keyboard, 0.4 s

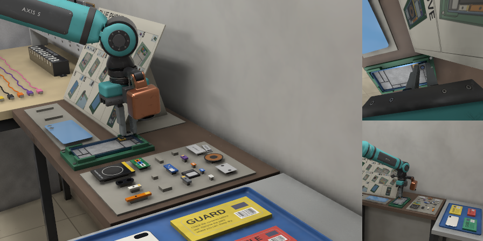R -154 466 1250, 0 100 0, 88 0 48, 17. Camera 504, -2 34 94, 100 6 0

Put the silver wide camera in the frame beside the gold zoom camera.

> f2 x3
